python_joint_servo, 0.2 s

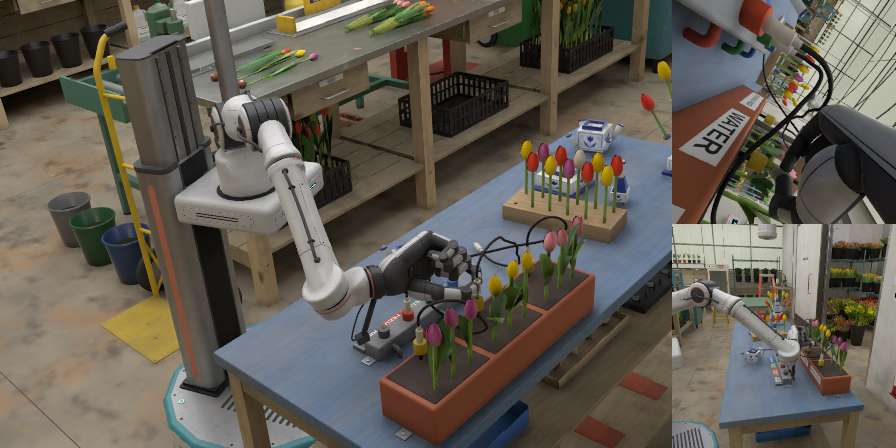R joints 45 66 61 -56 -105 3, 791 -328 161, 99 10 -9, -9 99 8, 0, tips 24 53 153, 26 78 156, 9 64 89, -14 61 80, -31 59 72. Torso joints 517. Base. Camera 1178 -1551 997, -43 77 -47, 89 44 -11
arm.servo_j([0.782, 1.146, 1.070, -0.986, -1.836, 0.050])
arm.gripper.move(0.000)
arm.move_thumb(0.024, 0.053, 0.153)
arm.move_index(0.026, 0.078, 0.156)
arm.move_middle(0.009, 0.064, 0.089)
arm.move_ring(-0.014, 0.061, 0.080)
arm.move_little(-0.031, 0.059, 0.072)
torso.move(0.517)
base.move(0.000, 0.000, 0.000)

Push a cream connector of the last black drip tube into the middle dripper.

arm.servo_j([0.782, 1.151, 1.071, -0.986, -1.836, 0.045])
arm.move_thumb(0.028, 0.080, 0.138)
arm.move_index(0.032, 0.051, 0.139)
arm.move_middle(0.009, 0.064, 0.090)
arm.move_ring(-0.014, 0.062, 0.079)
arm.move_little(-0.030, 0.059, 0.072)
